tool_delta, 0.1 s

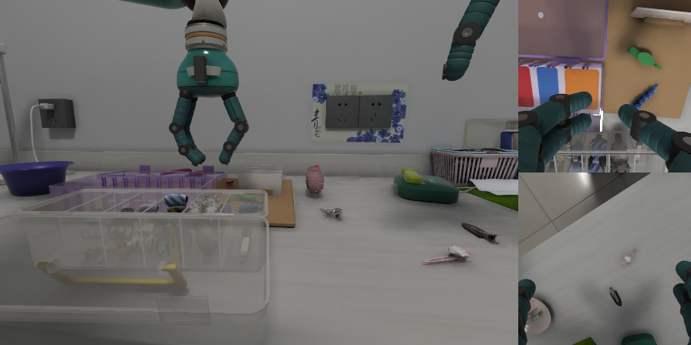R 226 -57 179, 0 100 0, -82 0 57, 126, tips 0 -75 146, 12 74 147, -12 74 147. L -75 39 384, 0 100 0, 100 0 -7, 24, tips 0 22 146, 12 -20 147, -12 -20 147. Base. Head 34 10. Camera 885, 0 17 98, 100 0 0

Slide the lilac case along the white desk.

R500500500 L494497512500500500501t500500500i500500500m500500500
